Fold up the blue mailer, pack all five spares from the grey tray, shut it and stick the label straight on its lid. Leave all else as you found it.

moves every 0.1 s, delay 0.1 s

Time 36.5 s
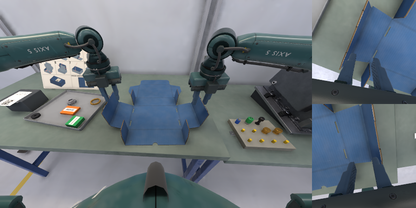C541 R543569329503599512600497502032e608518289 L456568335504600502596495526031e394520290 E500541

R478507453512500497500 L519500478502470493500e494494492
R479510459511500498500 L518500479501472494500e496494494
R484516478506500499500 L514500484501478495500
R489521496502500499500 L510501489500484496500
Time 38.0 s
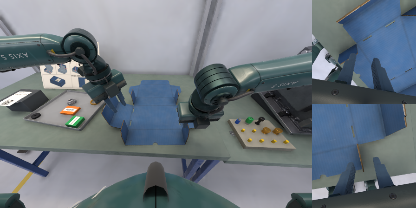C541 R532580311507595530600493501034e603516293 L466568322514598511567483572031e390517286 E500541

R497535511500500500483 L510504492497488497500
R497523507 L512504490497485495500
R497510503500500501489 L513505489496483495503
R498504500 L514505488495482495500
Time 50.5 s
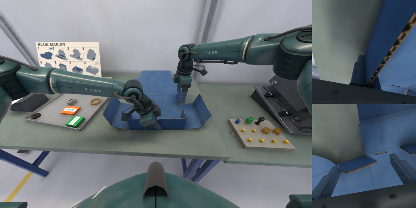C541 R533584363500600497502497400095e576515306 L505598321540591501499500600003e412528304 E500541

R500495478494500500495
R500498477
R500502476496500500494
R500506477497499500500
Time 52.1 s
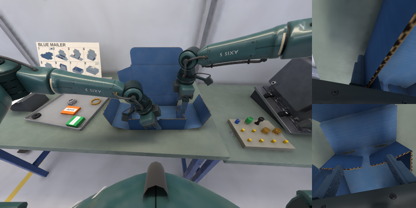C541 R528583343499600502502502400086e586506299 L505598321540591502498499600003e412529305 E500541

R493518497
R496517498498500499500
hold
hold
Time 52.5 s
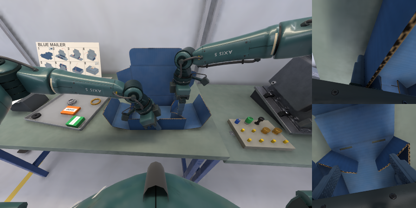C541 R525583342500600501501501400094e584506300 L504598321540591500498500600003e412529305 E500541

L500509500500499500510
R500516501 L499504500500499500517
L496495501501500500500
L493482501
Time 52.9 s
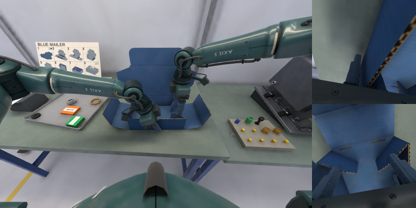C541 R525583342500600501501501400094e583506300 L504598321539592500499500600018e412528305 E500541

R500516500 L483464502501500501500
L473454503501501504503e480475483
L464456506504507503500e474479478
L458464510508514501506
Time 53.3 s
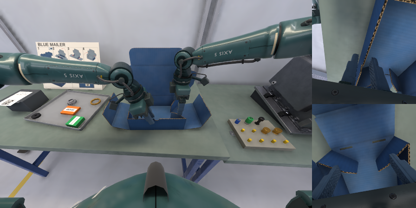C541 R525583342500600501502501400094e583506300 L495581321537593503501497600023e405522300 E500541

L456480515513520499500
L456494518518525497505
L457500519520528496500
L457500519520528496505
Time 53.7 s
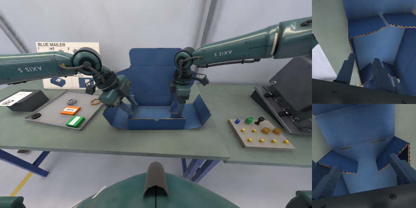C541 R525583342500600501502501400094e583506300 L476574327542590511532474591034e389523287 E500541

L457500520520528496500
L457501519519529495506
L457501518519529495500
L457500518520528496505
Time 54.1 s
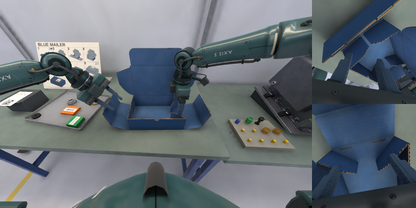C541 R525583342500600501502501400094e583506300 L457573335555582516562447558045e376533273 E500541

L458501518521528496500
L462505516520526495500e495506488
L475522512518518494500e495509490
L491537509516508493500
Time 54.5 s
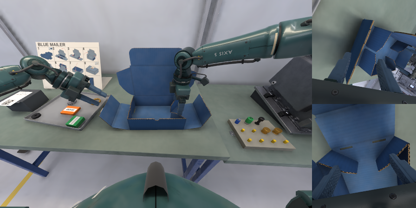C541 R525583342500600501502501400094e583506300 L439574342568572516571430512050e372538265 E500541

L501539505510501493500
L505530502506497495503
L504517501
hold
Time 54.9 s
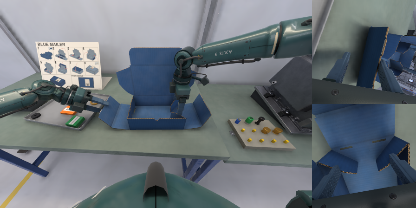C541 R525583342500600501502501400094e583506300 L439588343574563525565424501053e371543261 E500541

L501502501
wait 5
L500502502
hold
L500502502
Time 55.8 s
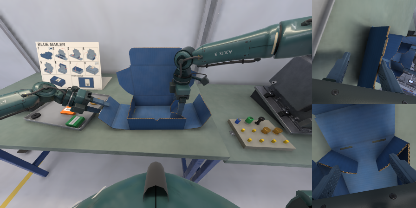C541 R525583342500600501502501400094e583506300 L440589343574563525565424500053e371544261 E500541

hold
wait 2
L508507501
L518513501
L528512501
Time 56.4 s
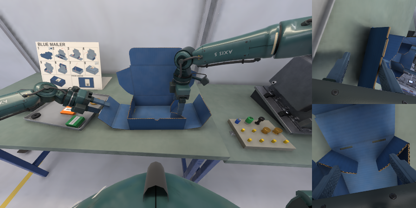C541 R525583342500600501502501400094e583506300 L441590343574563525565424501053e371544262 E500541

L533507502
L529503501
L520498501
L514489502
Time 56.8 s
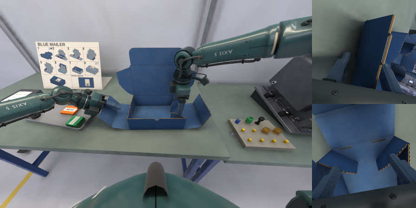C541 R525583342500600501502501400094e583506300 L454593343574563525565424501053e373545268 E500541

L511482502e501489504
L515482502500500504497e504487509
L519486501500500508500e508488516
L519488502501500511500e510485517
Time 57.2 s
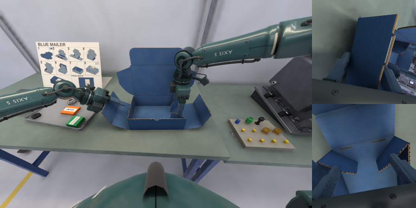C541 R525583342500600501502501400093e583506300 L459587344572565525567426501053e375542271 E500541

L519490502501499512500
L520494501503497514497
L521498501505496515500
L521502503505497515500
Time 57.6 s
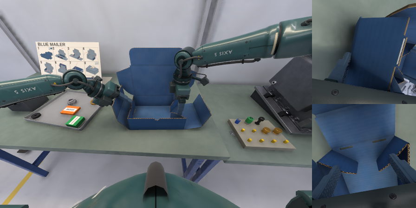C541 R525583342500600501502501400094e583506300 L467582344557577528580440501050e380534279 E500541

L520507504506497516500
L514516505508497516500
L508524505510498515493
L504531505511498515500
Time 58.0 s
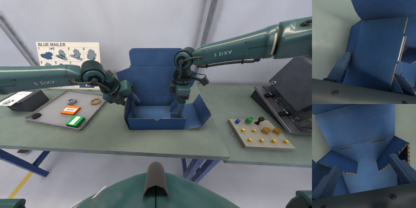C541 R525583342500600501502501400094e583506300 L474582345534586537593462503052e390526289 E500541

L504536504511499514490
L503538504511501513490
R500503503499500500500 L500503503499500500490
L501501502497500495490
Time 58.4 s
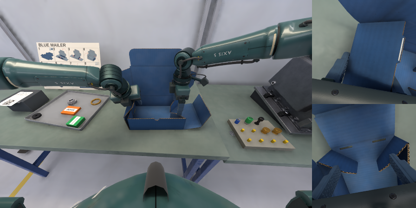C541 R525583343499600501501501400094e583506301 L474585347509588547599487505056e400522297 E500541

L499504507506500497490
L501508503506501499490
L501508502504502498490
L500508502504502498504
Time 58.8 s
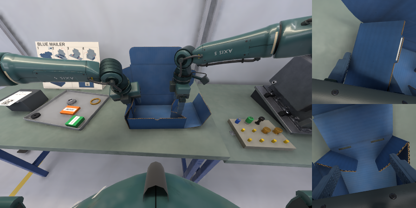C541 R525582342500600501501501400095e583506300 L474582346511590542599485507049e399521295 E500541

L497503500502503499503
R499507501 L493494498499507499504
R499508500 L483484497496507498500
R500509500 L471482498494504497500
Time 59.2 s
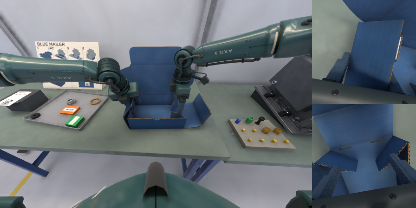C541 R525582342500600501501501400094e583506299 L472581345513591540599485502053e397521294 E500541

L467477499491503495500
L470468499489503493500
L477464500489503493500
L486467500491502494500
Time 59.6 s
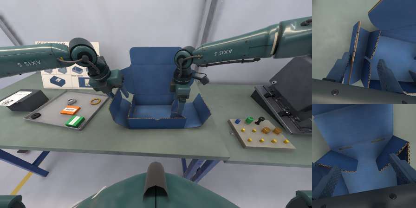C541 R525583342500600501501501400094e583506300 L459570344522594527597477499053e387521285 E500541

L493478500494501496500e499492496
L497492500497501498500e500495498
hold
hold
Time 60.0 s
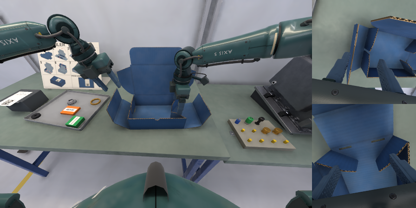C541 R525583342500600501501501400094e583506300 L455560344529594517596471499053e386519283 E500541

R500510500 L499502502500500499500
R500511500 L493506501500500493500
R500513499 L484512500500500485500
R500514499 L475519500499501476500
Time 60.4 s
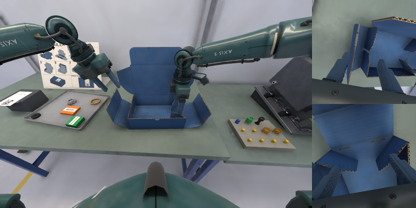C541 R525583342499600501501501400094e583506300 L454561344533593517594466499053e384521281 E500541

L471525500499501471500
L479537501503498473500
L492546501506495479500
L502541502505495487500
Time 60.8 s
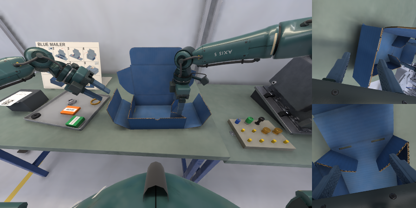C541 R525583342499600501501501400094e584506300 L444572344566573518574433498053e373536267 E500541

L506532502504496493500
L504518501502497497500
L501506501
L500501501500500500500
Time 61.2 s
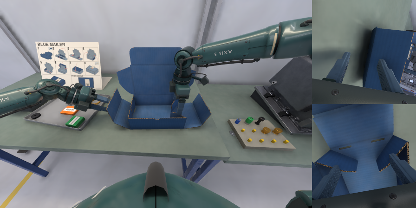C541 R525583342499600501501501400094e583506300 L445586344574561527564423498053e371542263 E500541

hold
hold
L512502502e502495507
L523503503e505496512
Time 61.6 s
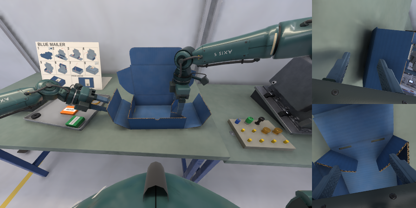C541 R525583342499600501501501400094e583506300 L445586344574561527564423498053e371543263 E500541

L528503502
L527504501
L523503501
L520500501500501502497
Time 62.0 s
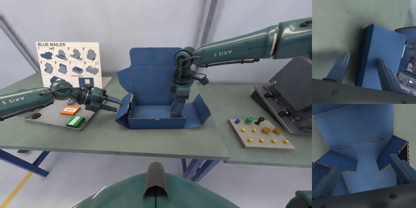C541 R525583342499600501501501400094e583506300 L457587345574561527564423498053e374542268 E500541

L522496500500500510500
L524494500501498517500
L523496500503497519500
L520499501504496517500e518472522
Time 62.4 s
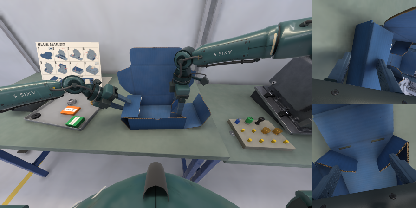C541 R525583342499600501501501400094e583506300 L467584345562572530576435498050e378537276 E500541

L518502503505496517500
L517505504506496517497
L512511505507495517500
L506517506507495516497
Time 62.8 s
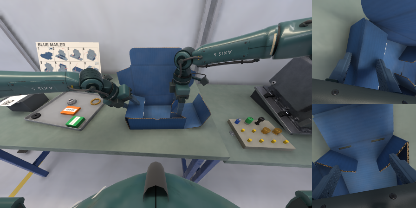C541 R525583342499600501501501400094e583506300 L474586345540583540590457498048e387526286 E500541

L503520506508496515500
L501520506508497515491
L499518505507498514500
L500516504506499513490
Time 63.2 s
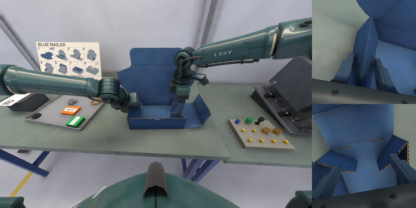C541 R525583343499600501501501400094e583506300 L474593348514583554599483500037e399523296 E500541

L497512505505499513490
L495508504504500512490
L493505504502500511490
L491503504502500509490
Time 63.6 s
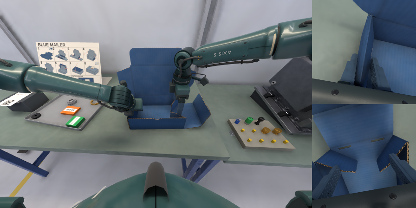C541 R525583343499600501501501400094e583506300 L473595348499581559600501501023e405521300 E500541

R501513500 L493502504502500505490
L495502504502500503490
hold
hold
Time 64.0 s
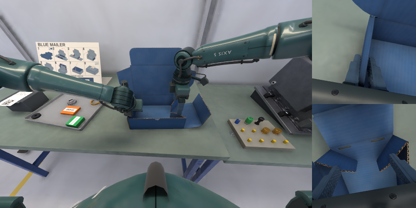C541 R525583343499600501501501400094e583506300 L471595348495580559600506500015e407520300 E500541

hold
L497505504
L496507504501500502507
L496511504e503502502
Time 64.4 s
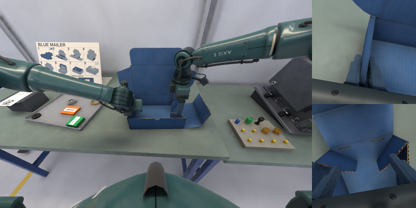C541 R525583343499600501501501400094e583507300 L471595348495580560600506500013e407520300 E500541

L496514504500499501507
L495518504
L494522504
L493525504
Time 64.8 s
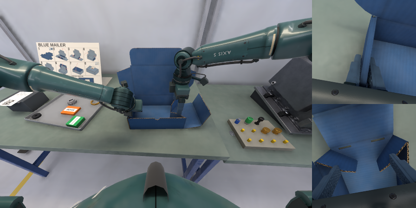C541 R525583343499600501501501400094e583507301 L471595349495580560600506502013e407520301 E500541

L493526504
L493527504
L492528505
L492528505
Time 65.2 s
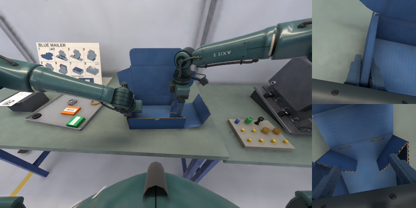C541 R525583343499600501501501400094e583507301 L470597349495581558600506502013e407521301 E500541

L492528505503501502507
hold
hold
hold
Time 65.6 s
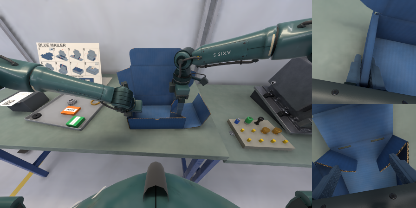C541 R525583343499600501501501400094e583507301 L470597349495582557600506501013e407521301 E500541

hold
L492520506
R501512500500500499493 L492514505
R504508501500499499500 L492513505
R508502502499499499484
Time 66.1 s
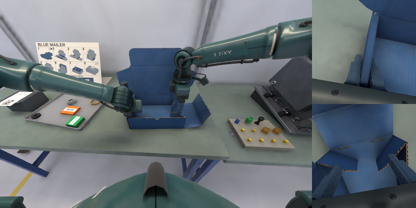C541 R525583343499600501501501400087e583506300 L470596348494582557600506501013e407520301 E500541

R512492503
R513481504501498500484
R515474505502490501500
R517474505503481502493
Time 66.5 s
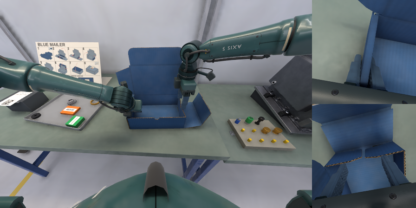C541 R530577343499600501505501400062e587505298 L470596348495582557600505501013e407520300 E500541

R516482506506473503500e522498487
R514492505507467503500e523503488
R512497504507464503500e524509489
R511499504507464503497e523512490
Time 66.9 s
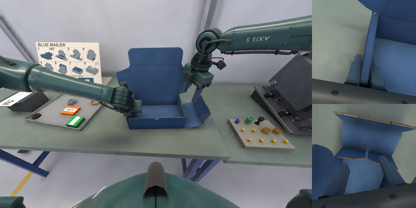C541 R537570345493599509546512412058e596505292 L470596348495582557600505501013e406520300 E500541

R510500505507464504500e522514490
R510500504507465504500
R512501504508465505500
R514501503508465506497
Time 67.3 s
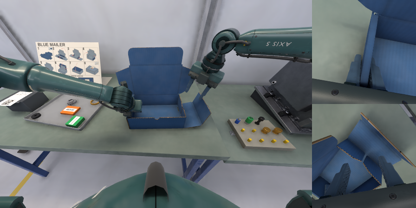C541 R543568346480597514584524451055e606510288 L470596348495582557600506501013e406520300 E500541

R518503502508466508500
R524506502508468513500
R536513502505480521500e531533471
R544521502502492528500e531535464
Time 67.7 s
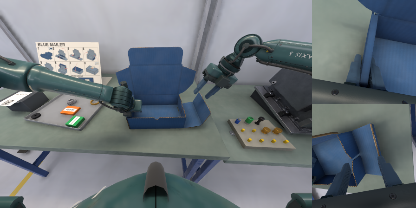C541 R552570346457590512590543498052e618521281 L470596348495582557600505501013e406520300 E500541

R533533502503500528500
R516543502505504523500
R501540501506505515500
R494532501505505508500e505525489 Le499509502
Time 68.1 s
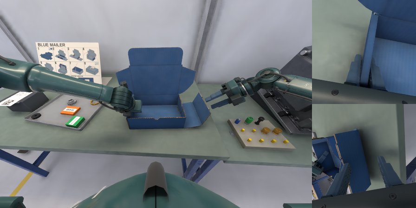C541 R565585347427567518568574501052e628537268 L470596348495582557600506501013e406520300 E500541

R495518501502503503500e502519494
hold
R499501501
hold
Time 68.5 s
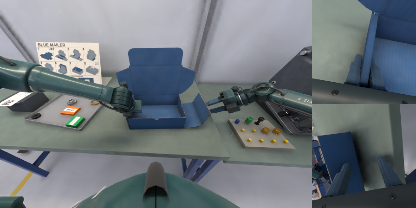C541 R563591347425562523564577502052e629544265 L470597348495582557600506501013e406521300 E500541

R499502501500500500500
hold
R492502501
R479504502
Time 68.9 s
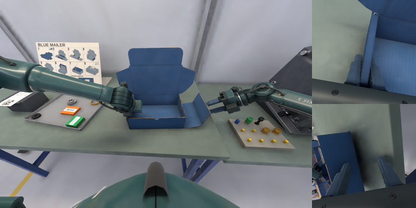C541 R563591347425562523564577502052e629544265 L470597348495582557600506501013e406521300 E500541

R469506502
R466507501
R470505501
R477501501
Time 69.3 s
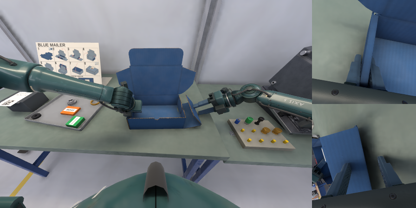C541 R550593347425562523564577502052e627545269 L470597348494582557600506501012e407521300 E500541

R483495501
R488488500
R488485501500500497500
R485486502500500492500e495484511
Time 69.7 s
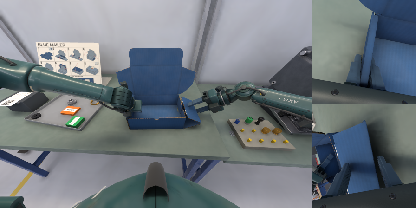C541 R544589347425562523564577502052e626544272 L470596348495582558600506501012e406521300 E500541

R483488502500501489497
R482489501501501488500
R480493501503502487500
R479497501504503485500
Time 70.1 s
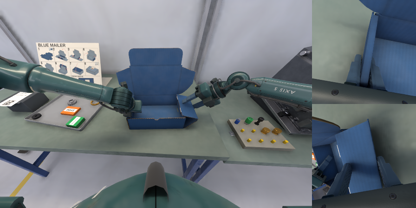C541 R537584346437573525576565502050e623537277 L470597348495582558600506501012e406521300 E500541

R480501502505504484500
R481503504506504483500e479477521
R485508505507504484500e476479521
R491515506508503484497
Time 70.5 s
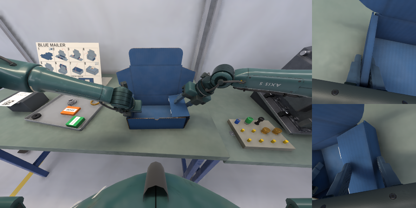C541 R528583347458584535590544502050e615528286 L470596348494582558600506501012e406520300 E500541

R496520506509503484495
R498520506509503485500
R500518506508502485492
R502516505507501485500
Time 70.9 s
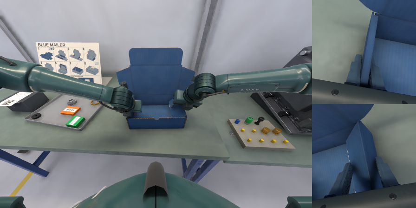C541 R527591349480586548598522502042e605523294 L470596348494582558600506501012e406521300 E500541

R502513504506501486490 L494514504
R505508504505501487487
R507504504504500488490
R509501505503500489490
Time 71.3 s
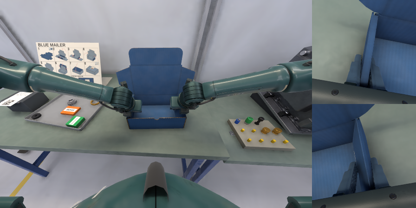C541 R529594350498583556600501502025e597522299 L470596348494581558600506501012e407521301 E500541

R508500504502501492490
R506500504501501495490
hold
hold
